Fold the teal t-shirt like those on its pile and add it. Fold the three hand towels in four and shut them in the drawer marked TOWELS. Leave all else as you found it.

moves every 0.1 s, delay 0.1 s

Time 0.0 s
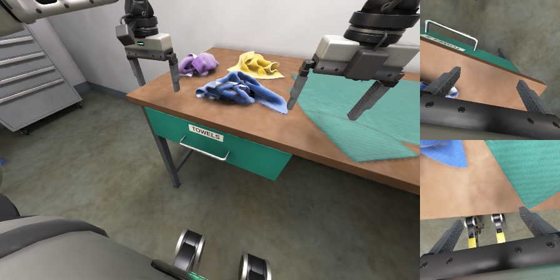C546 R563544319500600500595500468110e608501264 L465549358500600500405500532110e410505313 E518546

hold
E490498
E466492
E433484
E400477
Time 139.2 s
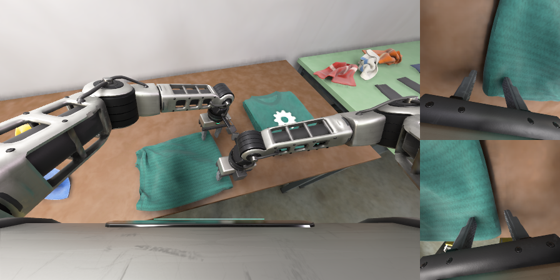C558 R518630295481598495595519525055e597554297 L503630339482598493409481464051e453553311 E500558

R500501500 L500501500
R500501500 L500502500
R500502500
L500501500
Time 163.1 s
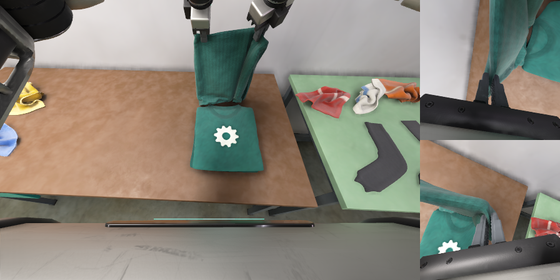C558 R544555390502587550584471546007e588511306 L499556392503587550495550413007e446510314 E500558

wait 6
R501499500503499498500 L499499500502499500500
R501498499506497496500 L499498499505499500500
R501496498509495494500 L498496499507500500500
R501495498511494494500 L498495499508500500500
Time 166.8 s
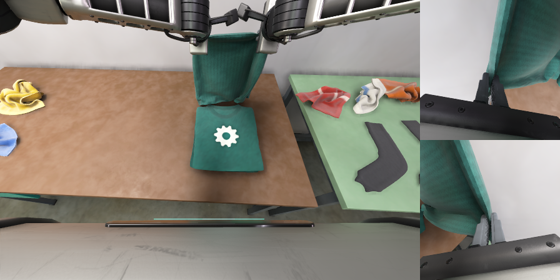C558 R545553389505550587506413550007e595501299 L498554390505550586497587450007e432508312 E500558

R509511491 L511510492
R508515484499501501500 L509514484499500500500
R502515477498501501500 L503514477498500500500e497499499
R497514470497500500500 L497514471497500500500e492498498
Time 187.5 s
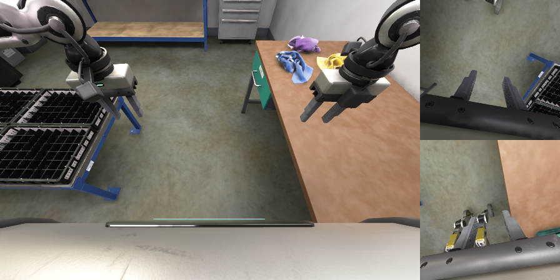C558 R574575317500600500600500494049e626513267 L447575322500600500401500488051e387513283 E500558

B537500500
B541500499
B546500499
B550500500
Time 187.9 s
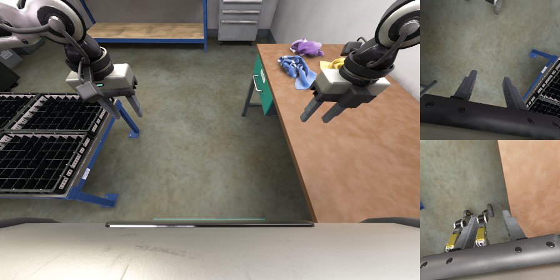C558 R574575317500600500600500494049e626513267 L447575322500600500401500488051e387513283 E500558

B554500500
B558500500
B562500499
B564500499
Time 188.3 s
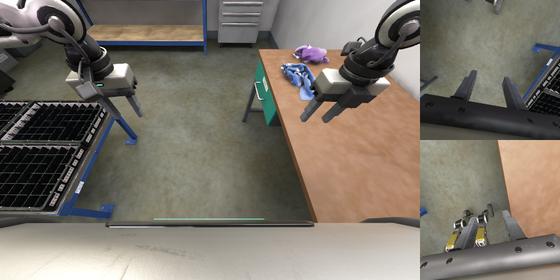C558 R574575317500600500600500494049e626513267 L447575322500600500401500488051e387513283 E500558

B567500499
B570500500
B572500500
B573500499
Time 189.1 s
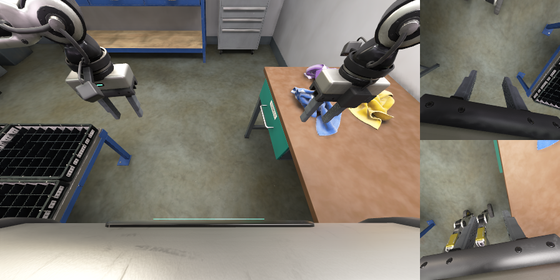C558 R574575317500600500600500494049e626513267 L447575322500600500401500488051e387513283 E500558

B575500500
B574500499
B573500499
B572500499
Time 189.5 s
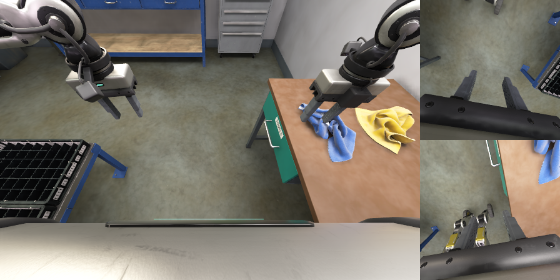C558 R574575317500600500600500494049e626513267 L447575322500600500401500488051e387513283 E500558

B570500500
B567500500
B564500499
B561500499
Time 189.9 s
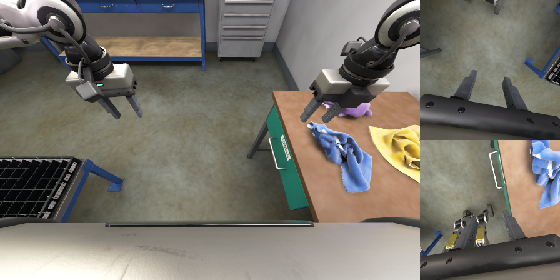C558 R574575317500600500600500494049e626513267 L447575322500600500401500488051e387513283 E500558

B558500499
B554500500
B550500500
B545500500
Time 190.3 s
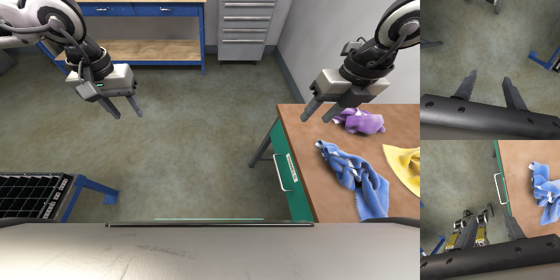C558 R574575317500600500600500494049e626513267 L447575322500600500401500488051e387513283 E500558

B541500499
B536500500
B531500500
B526500500
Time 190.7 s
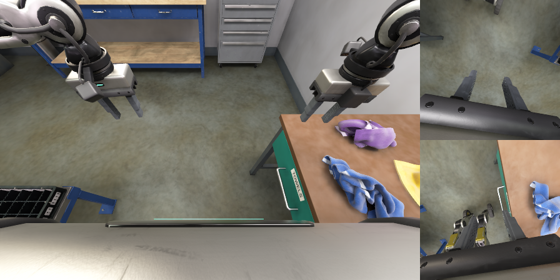C558 R574575317500600500600500494049e626513267 L447575322500600500401500488051e387513283 E500558

B521500500
B515500500
B509500500
hold
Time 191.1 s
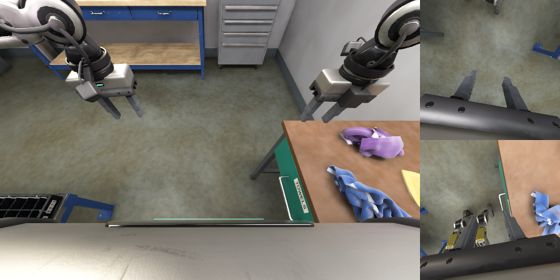C558 R574575317500600500600500494049e626513267 L447575322500600500401500488051e387513283 E500558

hold
hold
hold
hold
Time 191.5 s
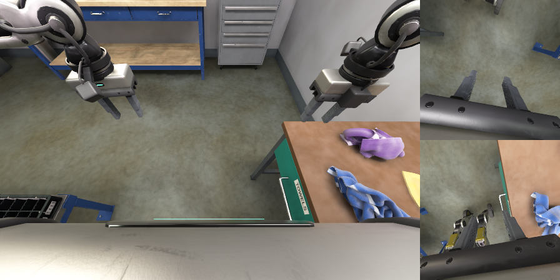C558 R574575317500600500600500494049e626513267 L447575322500600500401500488051e387513283 E500558

B500500499
B501500494
B502500488
B504500480
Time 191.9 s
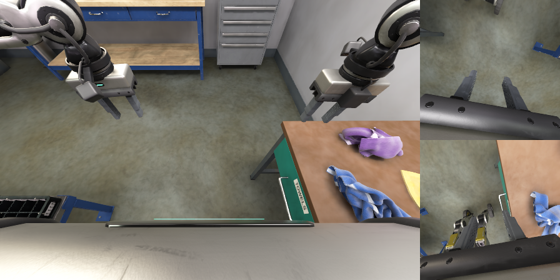C558 R574575317500600500600500494049e626513268 L447575322500600500401501488051e386513282 E500558

B505500473
B506500467
R501500500 L501500500 B506500461
B507499454
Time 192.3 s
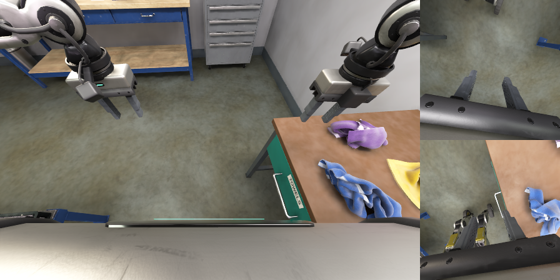C558 R574575317500600500600500494049e625513268 L447575322500600500401500488051e386513281 E500558

B508499448
L501500501 B510500443
R500500499 B511500438
B511499433
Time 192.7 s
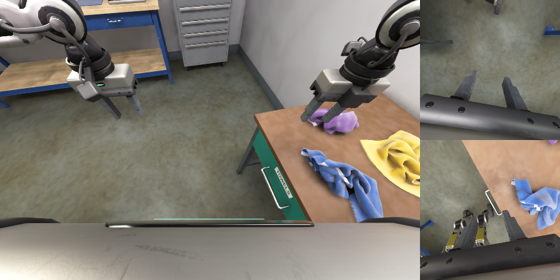C558 R575575317500600500600500494049e625513269 L447575323500600500401500488051e386513280 E500558

B512499428
B512499424
B513499422
R500500500 L500500500 B513499419
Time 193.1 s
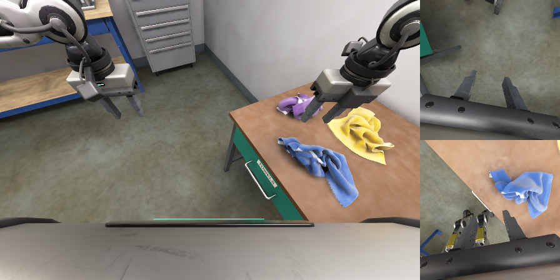C558 R575575317500600500600500494049e625514269 L447575323500600500401500488051e385513279 E500558

B514499417
B514499415
B514499415
B514499414
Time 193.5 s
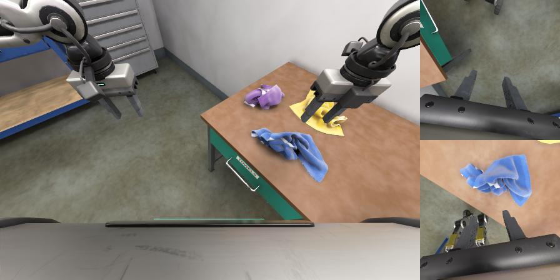C558 R575575317499600500600501494049e625514270 L447575323500600500401500488051e385513279 E500558

B515499414
B514499415
B514499416
B513499418
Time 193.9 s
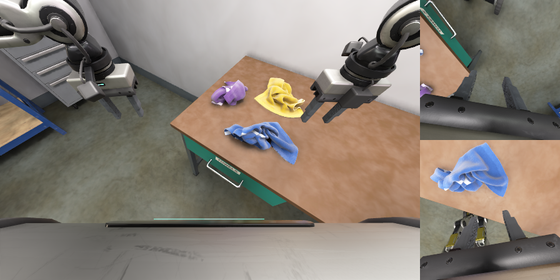C558 R575575317499600500600501494049e625514269 L447575323500600500401500488051e385513279 E500558

B513499421
B513499424
B513499427
B511499431
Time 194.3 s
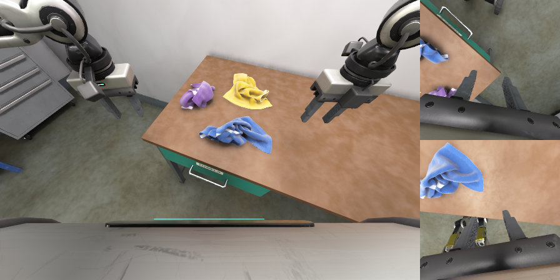C558 R575575317499600500600501494049e625514269 L447575323500600500401500488051e385513279 E500558

B510499436
B510500441
B509500446
B508500452
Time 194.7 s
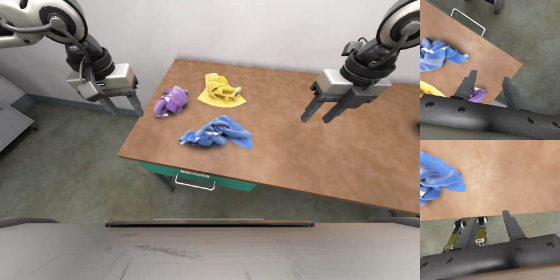C558 R575575317499600500600501494049e625514268 L447575323500600500401500488051e386513281 E500558

R500500500 B507500458
R500500500 L499500499 B506500465
B505499471
B504499478
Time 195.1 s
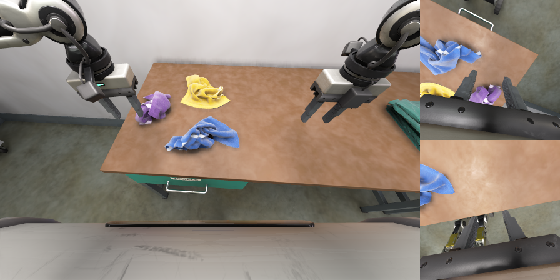C558 R575575317499600500600501494049e626514267 L447575322500600500401500488051e386513282 E500558

R500500500 B502500485
R499500501 B501501492
L499500499
hold
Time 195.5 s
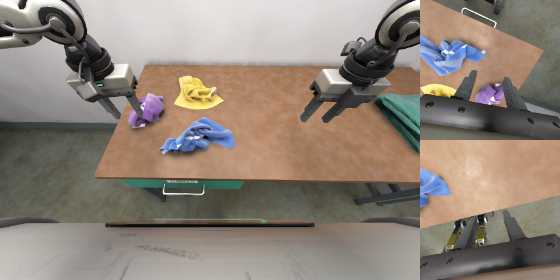C558 R574575317500600500600500494049e626513267 L447575322500600500401500488051e387513283 E500558

hold
hold
hold
R488504503500504500500
R474508507500509501500
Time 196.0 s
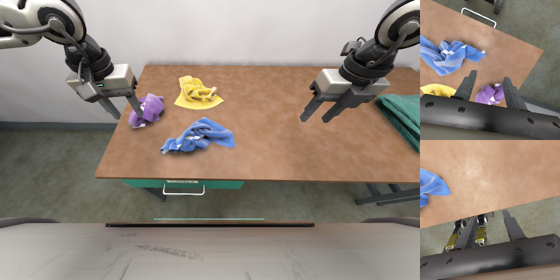C558 R574575317500600500600500494049e626513267 L447575322500600500401500488051e387513283 E500558

R461514511501513501500
R455519513501516502500
R454523512501517502500e471496540
R457526512501518502500e470499537
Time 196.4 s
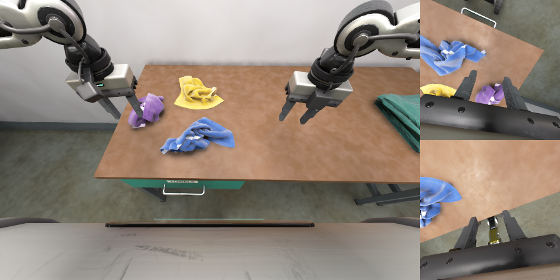C558 R560581322498600501597502477049e619511280 L447575322500600500401500488051e387513283 E500558

R460528511501518502500e471504533
R464531511501518502500e471509530
R468533510502517502500
R472534509502517502500
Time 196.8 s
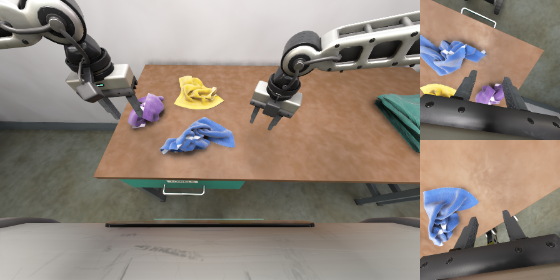C558 R543592326497600502588504452049e605512295 L447575322500600500401500488051e387513283 E500558

R477535508501518503500
R481537507501517503500
R485539506501514502500
R488539505501510501500
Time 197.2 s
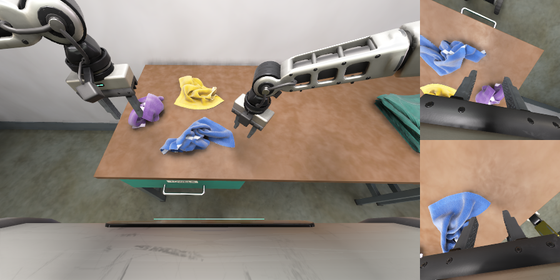C558 R532608330495600505573507432049e596520304 L447575322500600500401500488051e387513283 E500558

R491539504
R494537503e486521506
R497531502e489516504
R498522502
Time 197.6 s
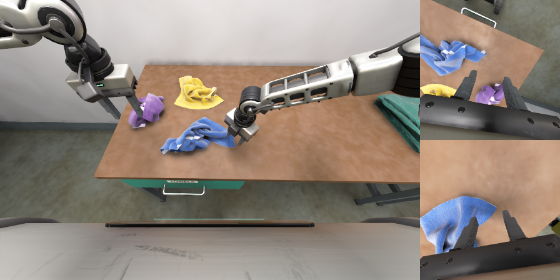C558 R528624332494600506566508426049e589531308 L447575322500600500401500488051e387513283 E500558

R500512501500501500500
R500504500
hold
hold
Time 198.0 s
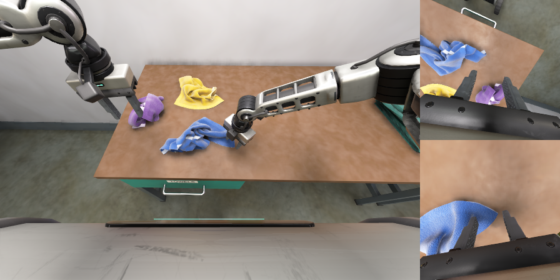C558 R528631332494600506566508425049e586534308 L447575322500600500401500488051e387513283 E500558

hold
R500501501
R500502500
R500503500
R500503500
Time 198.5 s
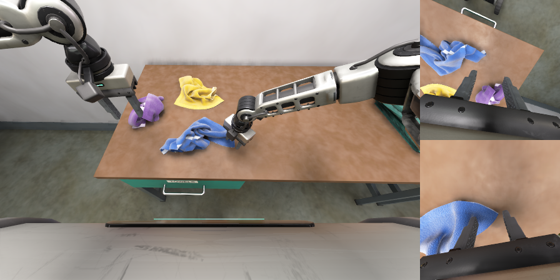C558 R528631332494600506566508425049e586535308 L447575322500600500401500488051e387513283 E500558

R500502500
R500502500
R500503500
hold
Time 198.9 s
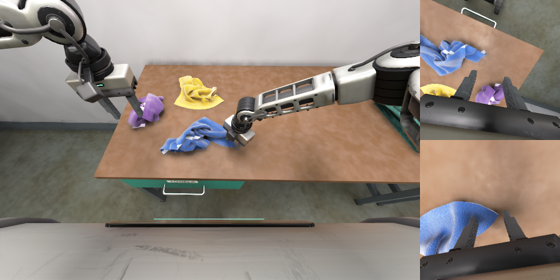C558 R528632332494600506566508425049e586535308 L447575322500600500401500488051e387513283 E500558

hold
R500501500
hold
R500501500
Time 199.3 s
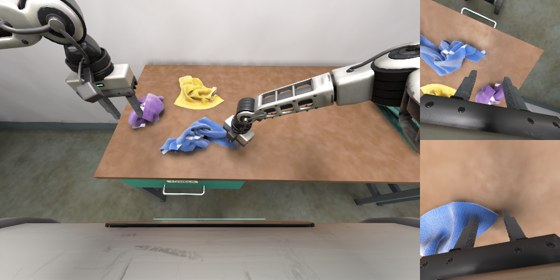C558 R528633332494600506566508425049e586536308 L447575322500600500401500488051e387513283 E500558

R500501500
R500502500500500500493
R499501501501500501500
R499500502501500501495
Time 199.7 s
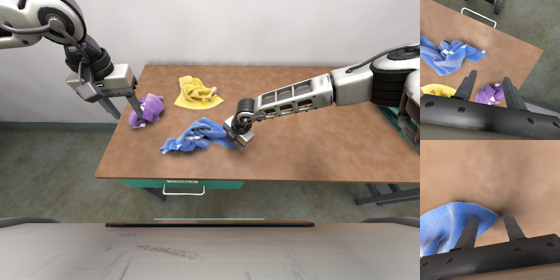C558 R528633332494600506566508425041e586536308 L447575322500600500401500488051e387513283 E500558

R498501502501500501500
R498502502501500501495
R498502502502500501500
R498501503502500501495
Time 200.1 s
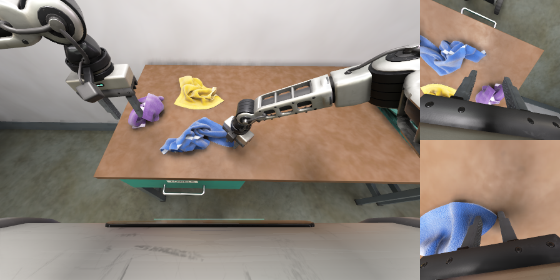C558 R527634333493599508566511426031e586537308 L447575322500600500401500488051e387513283 E500558

R498501502
R498500503501499501494
R498501503
R498502502501500501495
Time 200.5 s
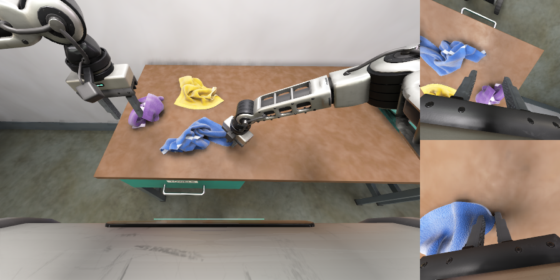C558 R526634334491599510566513426020e586537308 L447575322500600500401500488051e387513283 E500558

R498501502501500501500
R498501502501500502492
R497502503502500502492
R497502503502500501495
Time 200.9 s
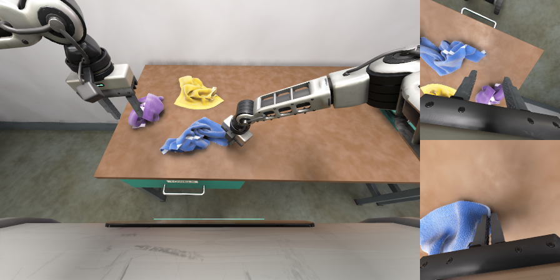C558 R525634335490599511566515426006e586537308 L447575322500600500401500488051e387513283 E500558

R498502502501500501500
hold
hold
hold
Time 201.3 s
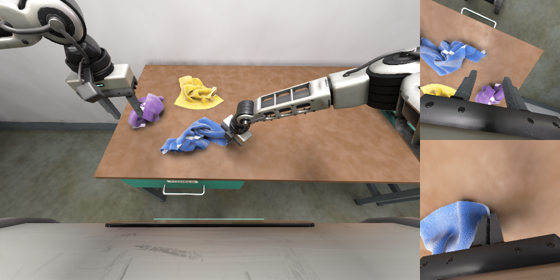C558 R524634336488598513566518427004e586538308 L447575322500600500401500488051e387513283 E500558

R499491499499500499500
R498478499497500497500
R497464500496500496500
R496455500495500496500
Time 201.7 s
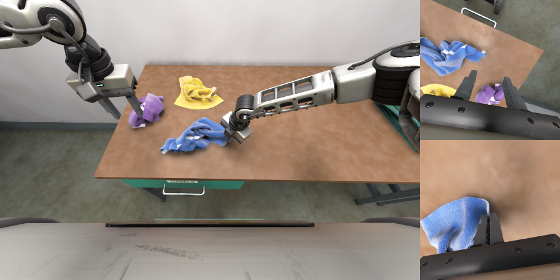C558 R524628336491599511566514426003e586535308 L447575322500600500401500488051e387513283 E500558

R495450500496500496500
R494450499497500497500
R493450498497500498500
R492450499497500498500e495470499
